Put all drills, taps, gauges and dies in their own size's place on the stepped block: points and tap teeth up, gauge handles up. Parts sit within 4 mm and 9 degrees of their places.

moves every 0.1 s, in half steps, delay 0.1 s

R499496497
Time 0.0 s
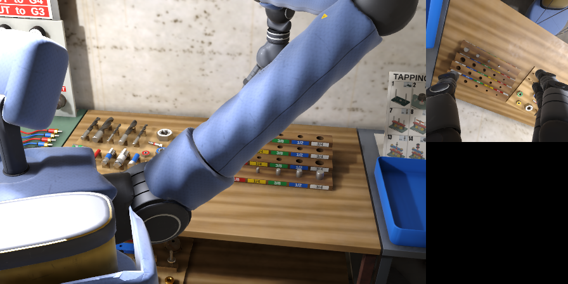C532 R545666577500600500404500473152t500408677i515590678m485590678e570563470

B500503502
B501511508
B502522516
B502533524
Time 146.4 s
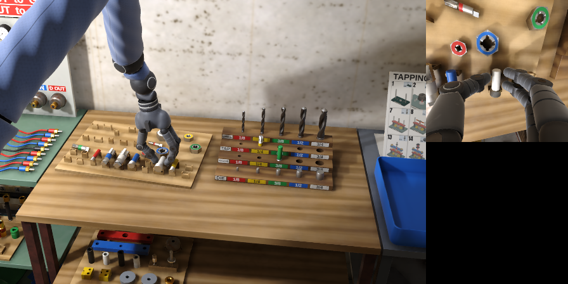C532 R463728597517598496596483479024t500476677i515523679m485522678e447555527

hold
hold
Ri500495499m500496500
Ri500494499m500495500
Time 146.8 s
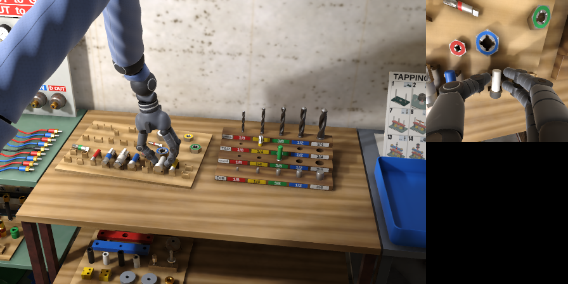C532 R463728597517599497596483478024t500476677i515523679m485522678e447556528

Ri500494500m500495500
Ri500495500m500495500
Ri500499500m500495500
R499498497t500501500i500499500m500499500
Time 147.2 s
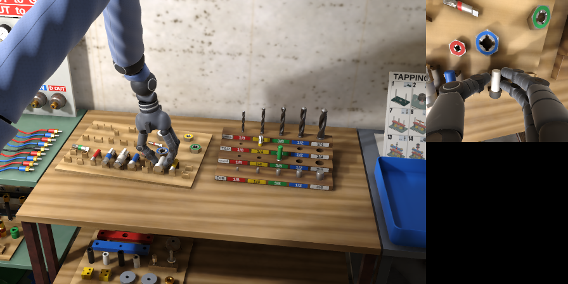C532 R463728597517599497596483478018t500476677i515517678m485517678e447556528

Rt500509497i500494497m500495497
Rt500516494i500488495m500489495
Rt500521491i500484493m500485493
Rt500519492i500485494
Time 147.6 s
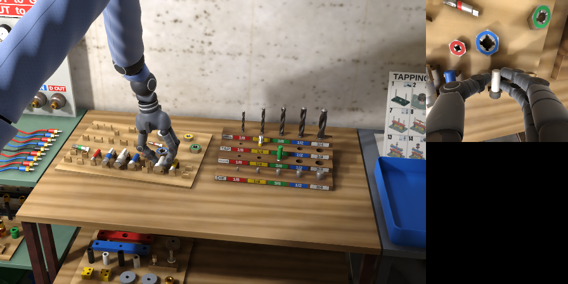C532 R463728597517598497596483479015t500478676i515516677m485516678e447556528

hold
hold
Rm500486495
R500498500
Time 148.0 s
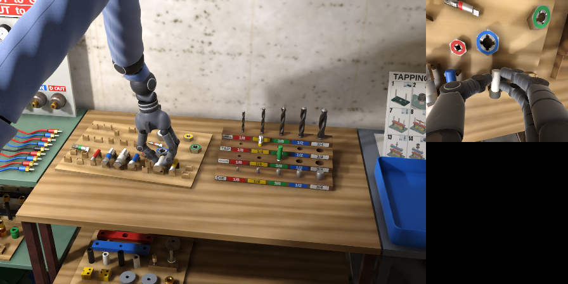C532 R463728597517598497596483479013t500480675i515515677m485515677e447556528

R501484498
R503466499
R516444498504504500500
R532432495509506499500t500514495i500488496m500489495
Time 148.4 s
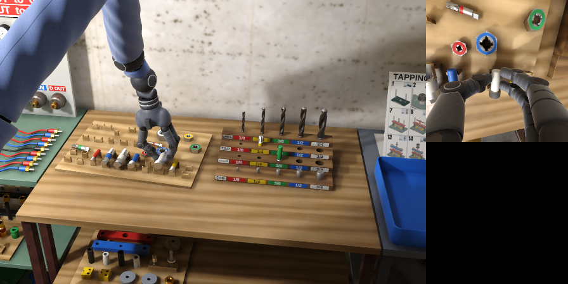C532 R464724597517599497596483478012t500480675i515515677m485515677e447554526

R564442490517510500500t500515495m500488495
R593460491525512503500t500517494i500486495m500486495
R609476490529514503500t500517493
R611482491530514499500m500486494
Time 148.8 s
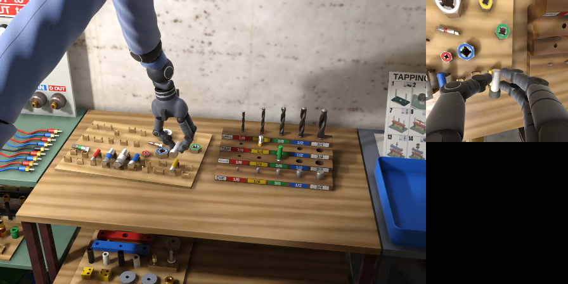C532 R479714596516598510594488469013t500480676i515515677m485515677e452547513

R609484490532516495500
R607484490533514493500
R608484488533514491500
R609484489534514490500
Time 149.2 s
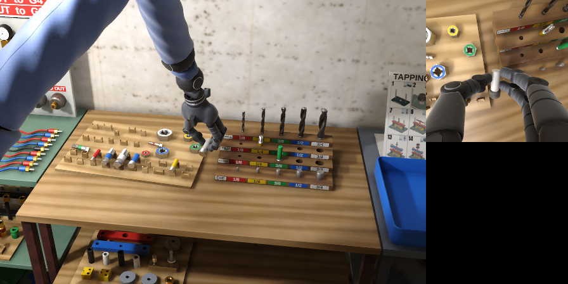C532 R503711595521593530590493457012t500480676i515515677m485514677e464547499

R604488491535514488500
R604492491535514486500
R598494491536512484500
R593494491535512481500
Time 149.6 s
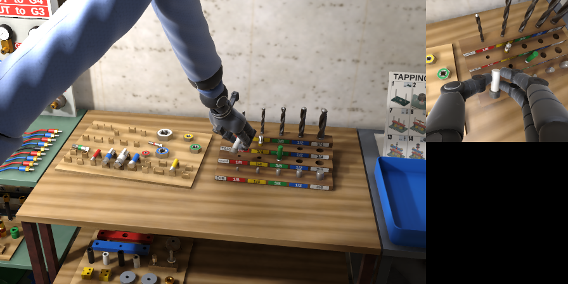C532 R526709593532581549585498447012t500480676i515515677m485514677e473550488

R589494491534512479500
R586496494532512478500e543556493
R581498495532512478500
R578500493531512475500
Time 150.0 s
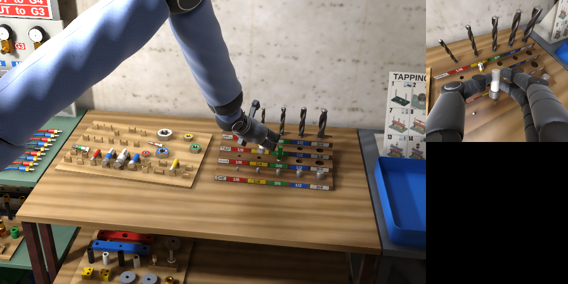C532 R546709592547562563580500440012t500480676i515515677m485514677e481558483

R573500494531512475500
R570504497529512475500
R570502497530512473500
R570504497530512473500e529588548
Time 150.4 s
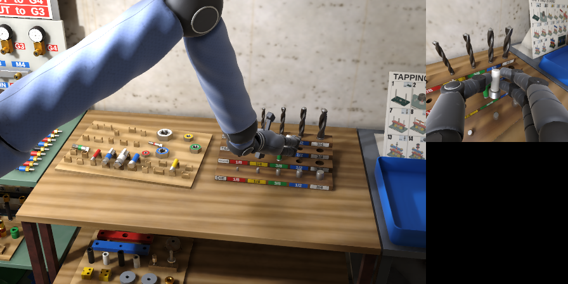C532 R563709591562538569574500433012t500480676i515515678m485514677e488569485

R570504497528512472500e525592552
R572506496526512471500e519600563
R567512498525510473500e512604569
R558520501522508476500e509608566
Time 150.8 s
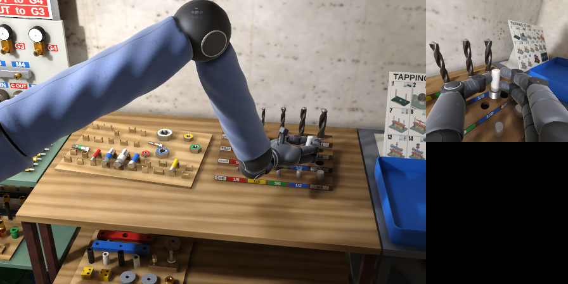C532 R579710590572512568569499428012t500480676i515515678m485514677e492585495

R539526504515506484500e506592552
R521526506507504492500
R507514503
R498502499501502498500
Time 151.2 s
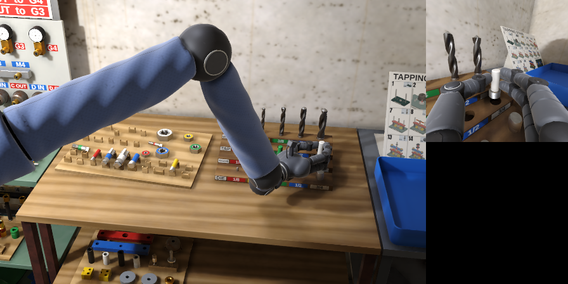C532 R587716592575499567567500425012t500480676i515515678m485514677e493601504

R496496499
hold
hold
hold
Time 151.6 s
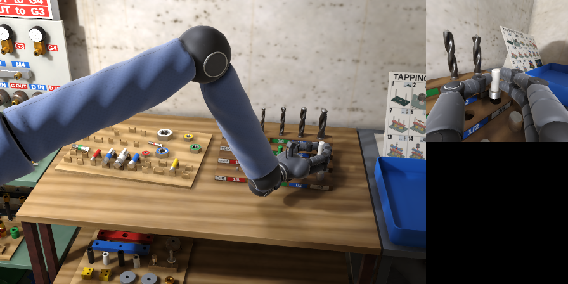C532 R586716592575499566566499425012t500480676i515515678m485514677e493602505

hold
R496496500
hold
hold
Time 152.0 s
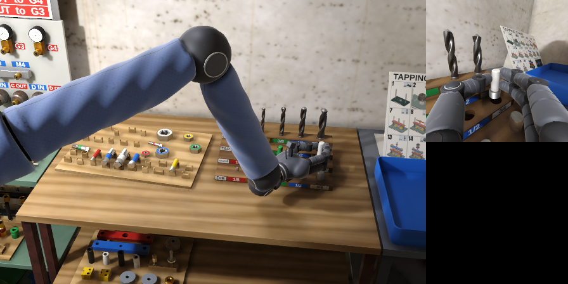C532 R586716592575499566566500425012t500480676i515515678m485514677e493602505

R499498497
hold
hold
hold
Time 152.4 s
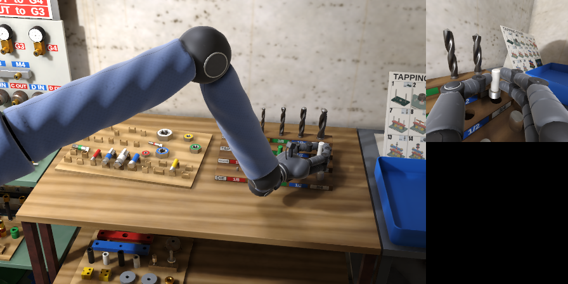C532 R586716592575499566566499425012t500480676i515515678m485514677e493602505

hold
hold
hold
hold
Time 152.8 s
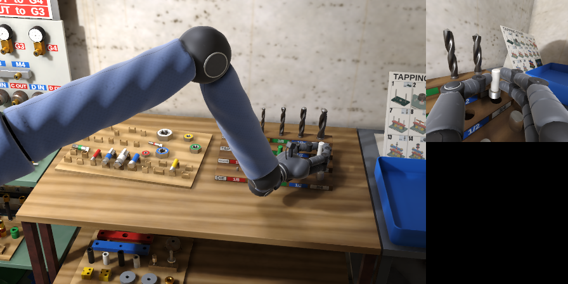C532 R586716592575499566566499425012t500480676i515515678m485514677e493602505

R496494499
hold
hold
hold
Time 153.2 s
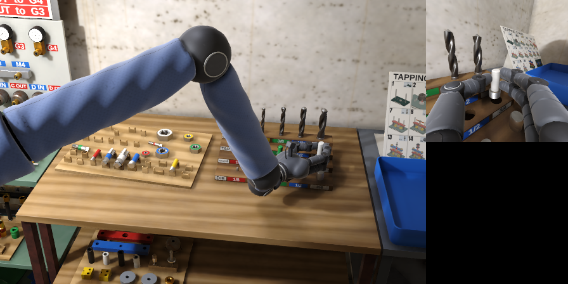C532 R586716592575499566566499425012t500480676i515515678m485514677e493602505

hold
hold
hold
R500500496501500498500
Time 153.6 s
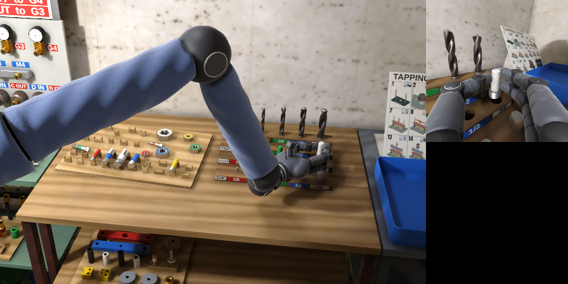C532 R586716592575499566566499425012t500480676i515515678m485514677e493602505

R502504494501500496500
R500506494
R500506496499500497500
R499504497
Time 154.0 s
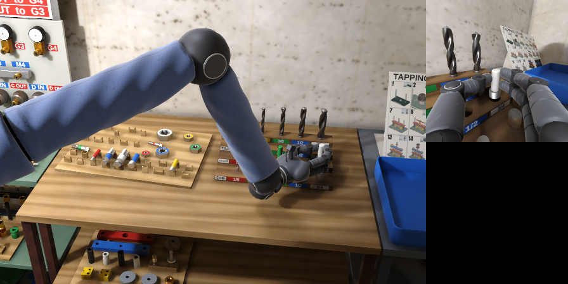C532 R587718591575498566566499425012t500480676i515515678m485514677e493604507

R499504497
R499504497
R498504499
R496508499
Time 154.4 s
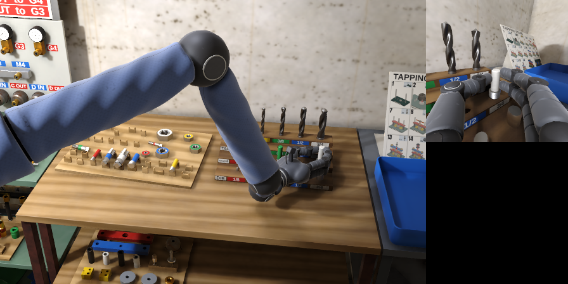C532 R587719591575497566566498425012t500479676i515515678m485514677e493606508

R497510497
R498506499
hold
hold
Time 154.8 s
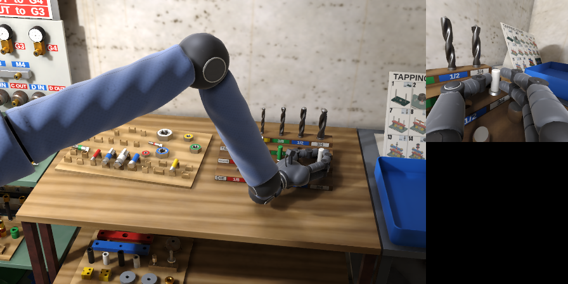C532 R587722591575498566566498425012t500480676i515515678m485514677e493607509

hold
Rt500508497i500493497m500493497
Rt500501500i500499500m500499500
Rt500499500i500502500m500501500
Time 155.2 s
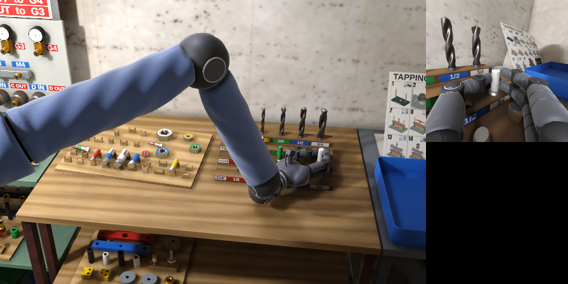C532 R587722591575498566566498425013t500479676i515515678m485515677e493607509

Rt500498500i500503500m500503500
Rt500497500i500504500m500504500
Rt500497500
Ri500502500
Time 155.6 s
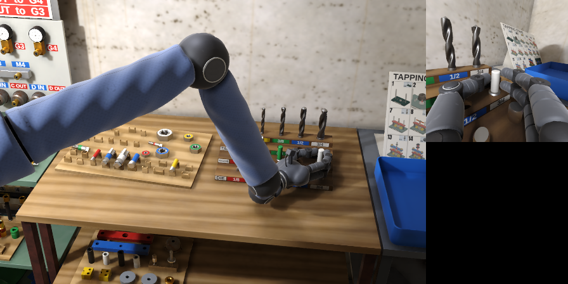C532 R587722591575498566566498425020t500476676i515519678m485518678e493607509

Rt500499500i500504500m500504500
Rt500501500i500504500m500504500
Rm500504500
R490492492t500500501
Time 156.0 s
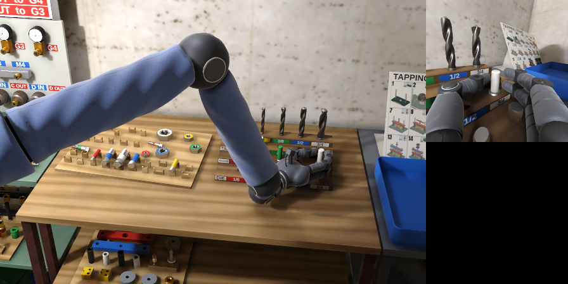C532 R587722591575498566566498425025t500475676i515523678m485522678e493607509

R479486481i500501500
R473480475t500499500
R473478475e500490496
R480484484
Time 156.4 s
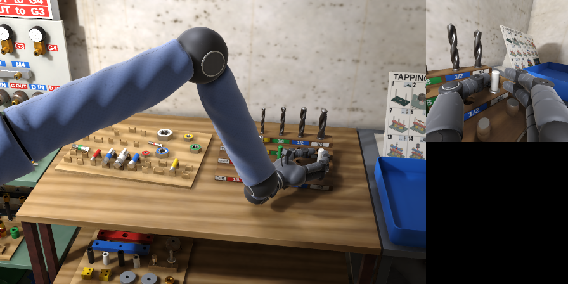C532 R583719587575498566566498425027t500474677i515524678m485524678e492604509

R490492492
hold
hold
hold
